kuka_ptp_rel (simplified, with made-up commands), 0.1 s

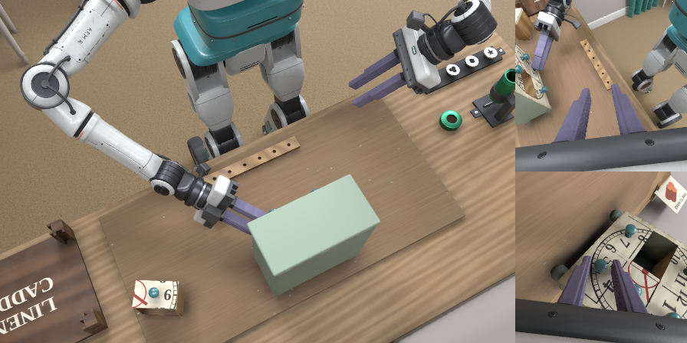R joints 79 62 -114 98 -114 -11 -101, 589 -200 81, 69 63 -37, -1 51 86, 35. L joints 81 40 -62 89 -61 90 -56, 448 74 264, -23 -63 -74, -94 34 0, 35. Torso joints 355. Base. Camera 888 -368 1147, -38 18 -91, 44 90 -1

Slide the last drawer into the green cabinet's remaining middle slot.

R: PTP_REL {A1 -2.29, A2 3.20, A3 3.33, A4 2.84, A5 3.38, A6 2.29, A7 -2.18}
L: PTP_REL {A1 -0.01, A2 -0.02, A3 -0.01, A4 -0.08, A5 0.00, A6 0.02, A7 -0.05}
